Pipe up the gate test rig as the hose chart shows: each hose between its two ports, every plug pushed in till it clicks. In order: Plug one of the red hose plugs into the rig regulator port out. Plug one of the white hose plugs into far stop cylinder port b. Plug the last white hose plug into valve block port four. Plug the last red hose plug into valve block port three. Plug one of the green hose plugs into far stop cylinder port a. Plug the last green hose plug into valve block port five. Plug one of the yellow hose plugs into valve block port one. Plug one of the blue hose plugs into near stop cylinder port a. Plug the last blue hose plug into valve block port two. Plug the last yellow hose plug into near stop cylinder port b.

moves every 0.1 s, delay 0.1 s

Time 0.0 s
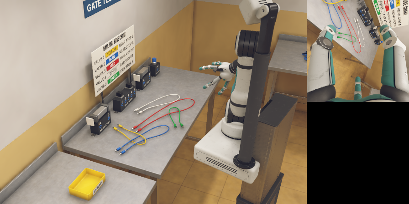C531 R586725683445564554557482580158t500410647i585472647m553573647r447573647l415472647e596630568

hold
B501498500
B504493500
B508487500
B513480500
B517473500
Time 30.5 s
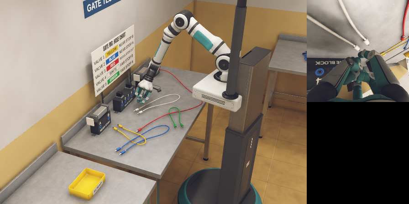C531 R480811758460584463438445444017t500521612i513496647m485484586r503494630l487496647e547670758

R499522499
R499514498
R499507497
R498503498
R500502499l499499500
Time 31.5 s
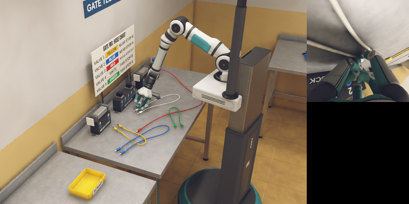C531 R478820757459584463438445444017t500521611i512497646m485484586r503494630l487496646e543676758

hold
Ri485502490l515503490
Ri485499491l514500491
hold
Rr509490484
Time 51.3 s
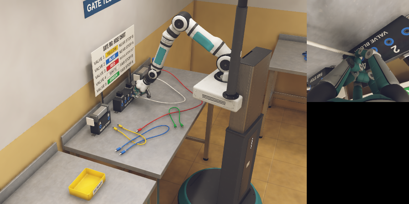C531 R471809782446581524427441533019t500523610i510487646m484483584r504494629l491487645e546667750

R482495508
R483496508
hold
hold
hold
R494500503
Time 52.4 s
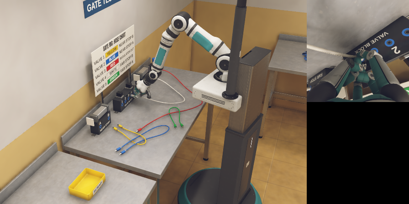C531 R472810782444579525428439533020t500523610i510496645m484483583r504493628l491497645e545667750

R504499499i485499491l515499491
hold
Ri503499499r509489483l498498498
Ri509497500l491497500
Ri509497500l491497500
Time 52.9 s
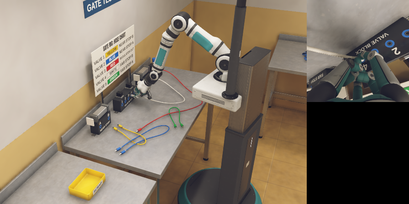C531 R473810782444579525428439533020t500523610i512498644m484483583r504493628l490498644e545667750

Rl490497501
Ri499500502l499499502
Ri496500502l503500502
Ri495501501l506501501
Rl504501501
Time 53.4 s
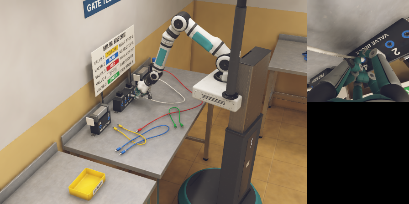C531 R473810781444579525428439533020t500523610i516495647m484483583r504493629l484495646e545667750

Rr509489484
Ri499500500
Rl501500500
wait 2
R507488496r509490483
R513477490500499500500
R515474479500493500500
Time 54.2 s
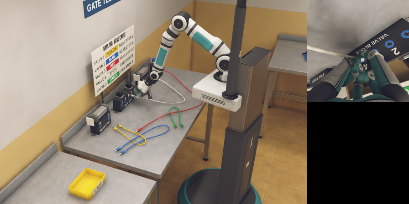C531 R475807780444579525428439533020t500522611i514496646m484483583r504493628l486496647e548662748

R513479470500487499500r509490483
R510487464500484499500r509489483
R508493462500482499500
R507497462499481499500
R506498462499481499500
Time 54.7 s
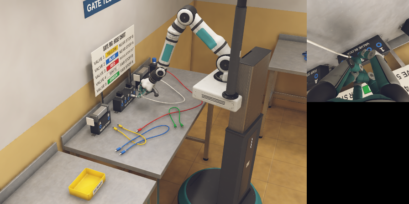C531 R480799762441580510421440512020t500523610i514496646m484483583r504493629l487496647e553654742

R506499461500481499500
R505499461500481499500
R505499461500481499500
R505498461500481499500
R505498461500481499500
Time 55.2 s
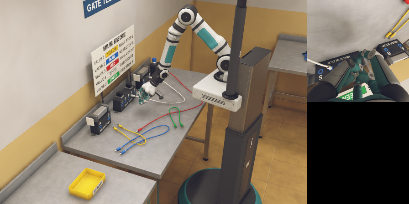C531 R482799740443581490420442484020t500523610i514496646m484483583r504493629l487496647e553653737

R505499462500481499500
R506499462500481498500
R505499461500481498500
R505499461500481499500
R505500462500481499500
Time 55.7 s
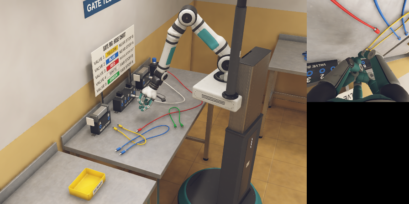C531 R484799721451583473428444459020t500523610i514496646m484483583r504493628l487496647e553652731

R505502464500482499500
R504504468500484500500r509490483
R504507477500489500500
R503510486500494500500
R502507494
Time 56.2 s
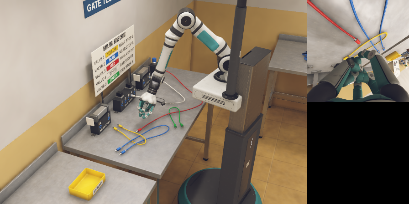C531 R486801703462584461442446439020t500523610i514496646m484483583r504493628l487496647e549654725

hold
hold
hold
R502513499500502500500
R502527497500505499500
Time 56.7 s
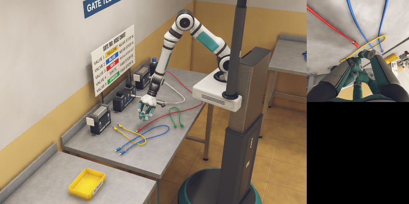C531 R486804701463584460443445438020t500523610i514496646m484483583r504493628l487496647e547657724

R501531497
R500528498
R500521499
R500514498
R499507497
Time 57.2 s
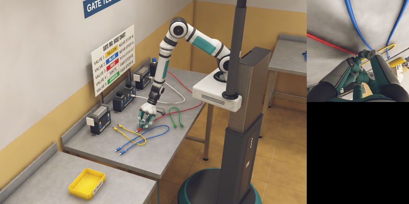C531 R486818700462584462440446440020t500523609i514496646m484483583r504493628l487496647e538668723

R498504497
hold
Ri500499501l499498501
Ri501497502l498497502
Rl497496502
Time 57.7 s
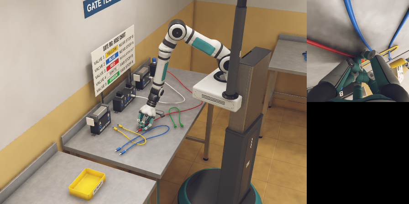C531 R485820699462584462440446440021t500523610i513497646m484482582r504493628l488497646e538669722

Ri503495503l495495503
Ri491500498l508500498
Ri481504488l519505488
Ri483504488
Ri485502489l515503489
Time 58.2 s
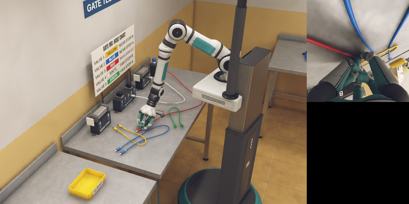C531 R485820699462584462440446440021t500523610i509498646m484483583r504493628l490498645e537670722

Ri486500491l514500491
Rr508490483
hold
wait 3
R501486501
R501472502500502500500
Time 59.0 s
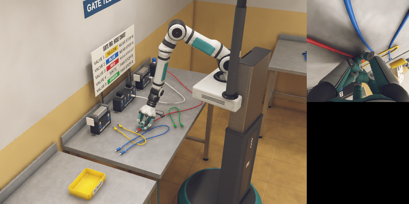C531 R485820699462584462440446440021t500523610i510498645m484482582r504493628l490498645e538668722

R502464506500508500500
R503464513500514500500
R502469523500517501500
R502477532500518500500
R502487538500518500500
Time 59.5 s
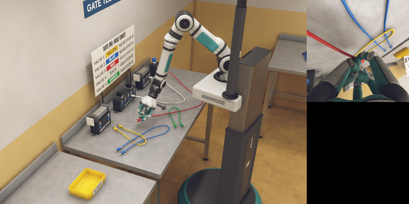C531 R485804705455584469431446452021t500523609i510498645m484482582r504493628l490498645e548656723

R502494541500518500500
R502497541500518500500
R502498541500518500500
R502499541501518500500
R501499542501518500500
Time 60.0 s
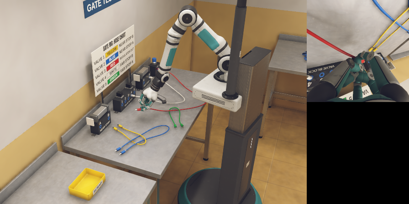C531 R486801727448584485419446478021t500523609i510498645m484482582r504493628l490498645e553652731

R501499541500518500500
R501499541500518500500
R501500541501518500500
R500502541501518500500
R496506539501518500500
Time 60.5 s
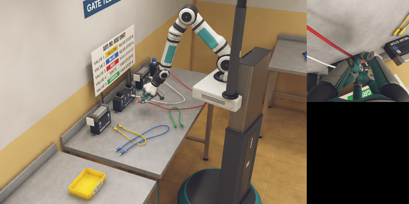C531 R485801752446584505416446509021t500523610i510498645m484482582r504493627l490498645e554653739

R491511536501518501500
R486517526500517500500
R481520516500515500500
R481515510501509500500
R484508508501504500500
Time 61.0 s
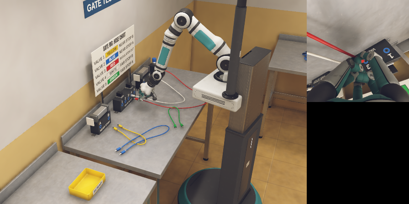C531 R479808766450584520422446532021t500523609i510498645m484482582r504493628l490498645e547661742

R492502505
hold
R501499500
hold
hold
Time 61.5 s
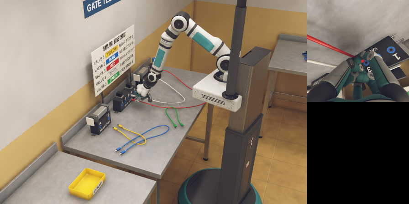C531 R474811768451584522423446534021t500523609i510498645m484482582r504493628l490498645e544665742

hold
R498496502499499500500
R495494504499497499500
R495495504
R496498503
R497499502
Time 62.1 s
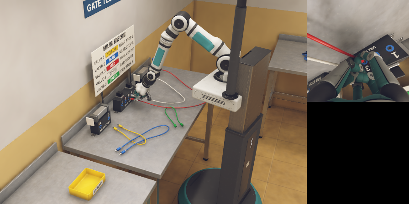C531 R472810769451585520421447532021t500523609i510498645m484482582r504493628l490498645e545664743

R497499502
R496499503
R494498503
R493497504500500501500
R493496504501500503500
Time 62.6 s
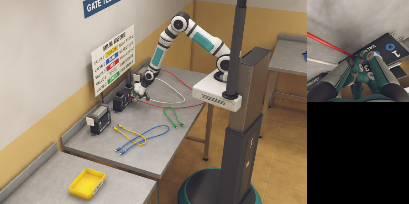C531 R470810770451585520421447532021t500523609i510496645m484482582r504493627l490496645e544665743

R492496504502500505500
R491496504503500506500
R492496504503500506500
R491495504503500506500
R489495505502500505500i486508490l513508491
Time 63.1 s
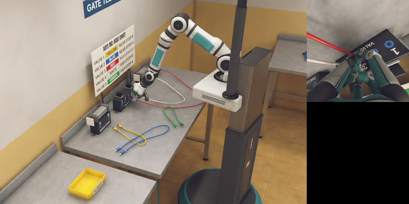C531 R468809772446581523425441530021t500523609i510491646m484482582r504493627l491491645e543666744

R488495506i486510490l513510491
R486495507i486509491l514509491
R484495508
R483495508
R483495508
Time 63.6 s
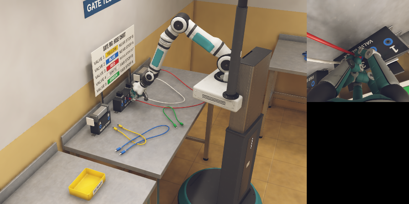C531 R465808772444580523426440530021t500524608i510486646m484482582r504493628l491486645e543667744

R486495507
R486496507
hold
hold
R494500503
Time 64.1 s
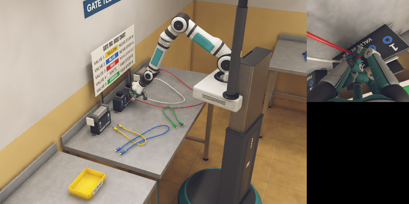C531 R465807773445580523425441530021t500523609i510484646m484482582r504493627l491484645e543667744

R501502500
R507504498
R510504497
R508503497
Ri486502492l513501492
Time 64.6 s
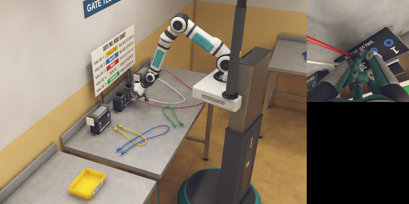C531 R467809772443579524427438529021t500523609i510496645m484482581r504493627l491496645e543667744

R504499499i486499493l513498493
Ri487498493
Ri504499500l497498499
Ri509498500l491498500
Ri509497500l491498500
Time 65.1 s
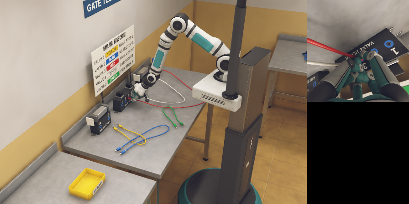C531 R468809771443579524427438529021t500524609i512497645m484482582r504493628l490497644e543667744

Rl491498500
Ri499500501l499499502
Ri496501501r508490483l503500502
Ri495501501l505501501
Rr508490483l504501501
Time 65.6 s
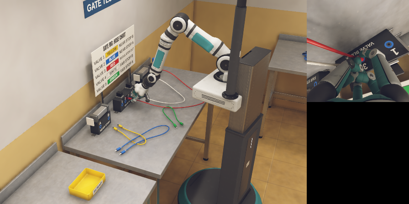C531 R468809771443579524427438529021t500524608i516495646m484482582r504493628l484495646e543667743

hold
hold
R509488497
R516477493500499500500
R520476490500493500500
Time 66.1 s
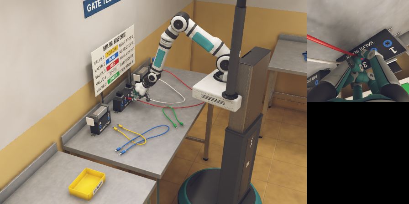C531 R470806770443579524427438529021t500524609i514496647m484482581r504493627l486496647e544665743

R522484488500486500500
R522490489500482499500r508490483
R521493488499481499500
R521495488499481499500
R521497488500480500500
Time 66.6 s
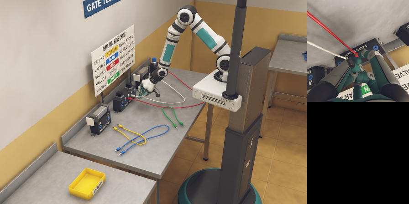C531 R482800763440579505421439506021t500524608i514496647m484482581r504493627l486496647e554655745

R520497487500480500500
R521498487499480499500
R521499488500480499500
R520499487500480499500
R520499487500481499500
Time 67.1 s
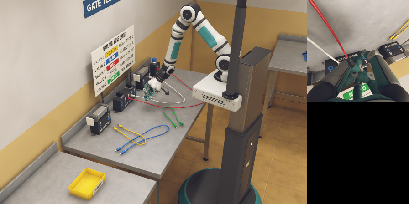C531 R492799756442580485423440479022t500524609i514496647m484482581r505492627l486496647e558653749

R520499487500481500500
R520500487500480500500
R520499487500480499500
R520499488500481499500
R520499487500481499500
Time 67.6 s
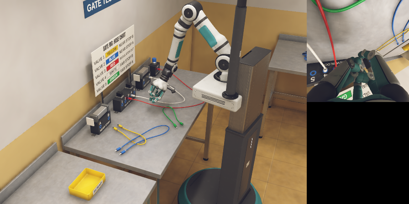C531 R502799748452581466434441453022t500524609i514496647m484482581r504493627l486496647e561652752

R520499487500480499500
R520499487500480499500
R520499487500481500500
R520499487500481500500
R520499487501480499500
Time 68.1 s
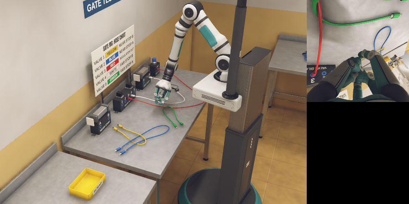C531 R514799740469581451457442431022t500524608i514496647m484482581r504493627l486496647e562652753

R519499487501480499500
R519499487500481500500
R520499486500481500500
R520499486501481500500
R519499486501480500500
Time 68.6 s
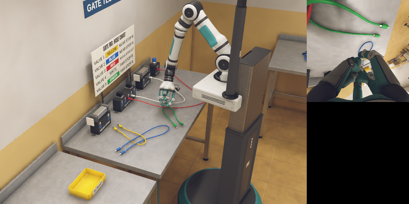C531 R524799733487582445482443420022t500524608i514496647m484482581r504493627l486496647e561651751

R519499487500480500500
R520499487500481500500
R520499487501481500500
R520500486501481500500
R519500486501481500500
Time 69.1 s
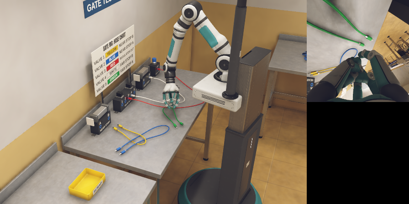C531 R535799725509583445515445418022t500524609i514496647m484482581r505492627l486496647e559650745

R519501486501481499500
R518502487500481500500
R517504488500484500500
R513508491500489500500
R509510495500494500500
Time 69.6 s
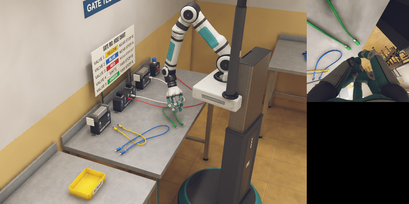C531 R543801719524584451538445425022t500524608i514496647m484482581r504493627l486496647e557650740

R505506498500497500500
hold
R501500500
hold
R501502500
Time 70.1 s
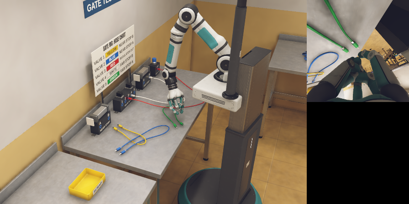C531 R545803718527584452540445427022t500524608i514496647m484482581r504493627l486496647e554653740

R502513499500504501500
R503526498501506501500
R503531498501505500500
R502529498
R503522497
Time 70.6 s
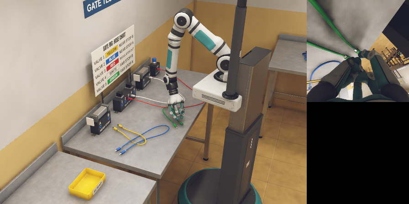C531 R545816717523584451536446424022t500524608i514496647m484482581r505492627l486496647e546662743

R504514497
R504508497
R503504497
hold
Ri501497501l498497501
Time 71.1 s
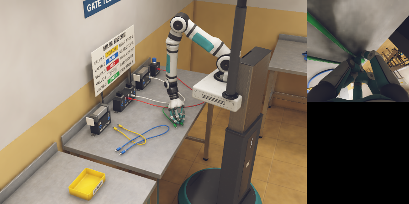C531 R546820715523584451536446424022t500524608i513497646m484482581r505492627l488497646e543666743

Ri502496502l496496502
Ri503494502l495494502
Ri504493503l494493503
R502501499i505492503l493493504
R502501498
hold
R502502499i502501501l499501501
